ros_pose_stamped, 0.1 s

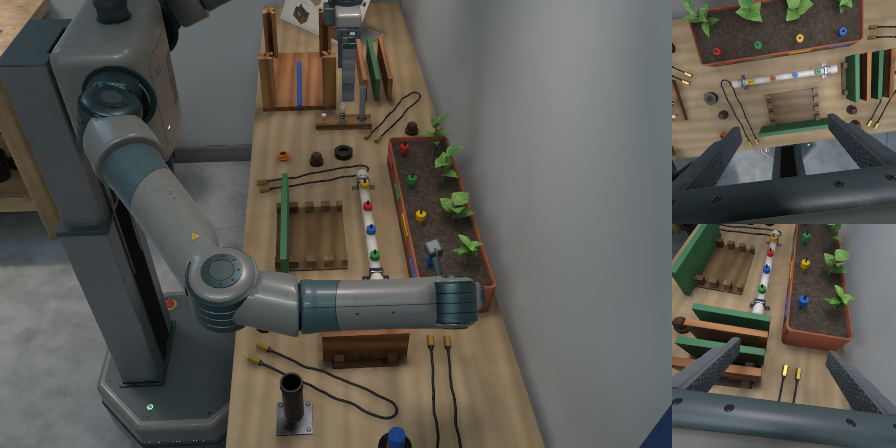R 655 -449 185, 5 67 -74, 100 -1 6, 128. L 520 -57 438, 0 0 -100, 0 -100 0, 128. Base. Camera 438 -1171 1055, 4 73 -68, 100 -6 0
right_pose: {position: {x: 0.6553, y: -0.4494, z: 0.1854}, orientation: {x: -0.657, y: -0.663, z: -0.274, w: 0.233}}
right_gripper: {position: 0.1280}
left_pose: {position: {x: 0.5204, y: -0.0567, z: 0.4375}, orientation: {x: -1.000, y: -0.001, z: 0.001, w: 0.001}}
left_gripper: {position: 0.1280}
base: {forward: 0.0000, left: 0.0000, turn_left: 0.000}

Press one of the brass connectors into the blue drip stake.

right_pose: {position: {x: 0.6782, y: -0.4405, z: 0.1911}, orientation: {x: -0.682, y: -0.644, z: -0.260, w: 0.231}}
left_pose: {position: {x: 0.5204, y: -0.0568, z: 0.4372}, orientation: {x: -1.000, y: -0.001, z: 0.001, w: 0.001}}
base: {forward: -0.0001, left: 0.0000, turn_left: 0.000}
